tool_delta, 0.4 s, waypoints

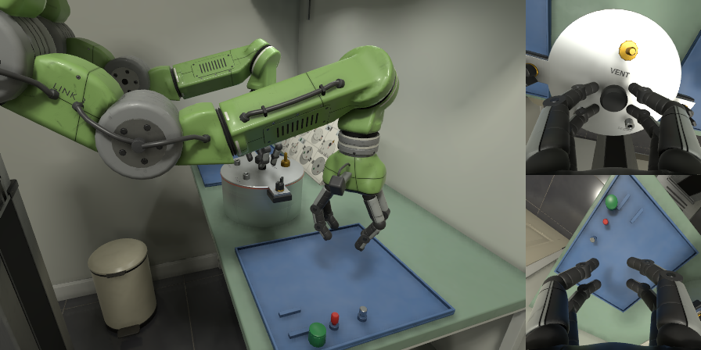R 143 316 466, 0 100 1, -86 -1 51, 39, tips 18 -28 147, 18 27 147, -18 28 146, -18 -28 146. L -5 314 813, -1 100 0, 54 0 -84, 41, tips 19 29 147, 18 -29 147, -18 -29 146, -18 29 146. Base. Camera 465, 0 41 91, 100 1 0

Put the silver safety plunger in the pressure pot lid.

R511466546501501499501t500500500i500500500m500500500r500500500 L500461464500500471520t500510500i500490500m500490500r500511500 B500501500
